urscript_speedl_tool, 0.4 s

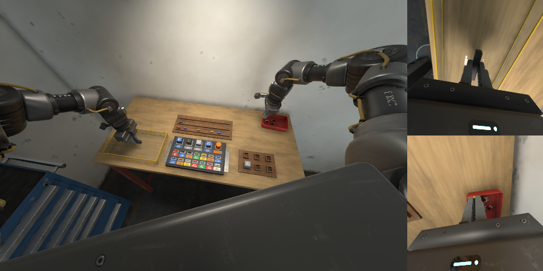R 360 598 545, 4 99 10, 16 -10 98, 4. L -371 619 385, 0 100 0, 16 0 99, 13. Base. Head -14 56. Camera 654, 0 83 56, 100 0 0

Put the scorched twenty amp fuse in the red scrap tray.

speedl(in_tool([-0.087, 0.070, 0.035, 0.00, 0.00, 0.00]), a=5) # right
rq_move(255) # right
speedl(in_tool([0.000, 0.000, 0.000, 0.00, 0.00, 0.00]), a=5) # left
rq_move(255) # left
set_base([0.000, 0.000, 0.000])
set_head([0.00, 0.00])
